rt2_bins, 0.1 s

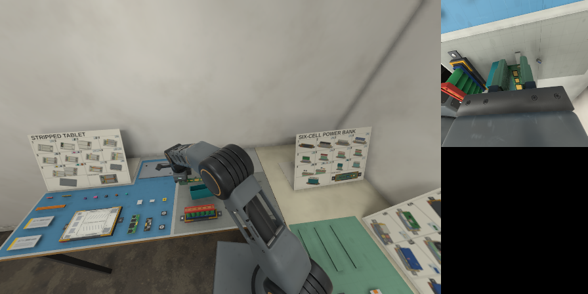R 427 389 902, 0 0 -100, 98 19 0, 22. Base. Camera 22 173 1530, 72 6 -69, 8 -100 0

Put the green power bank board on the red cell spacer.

0 123 127 132 128 128 128 199 128 128 128
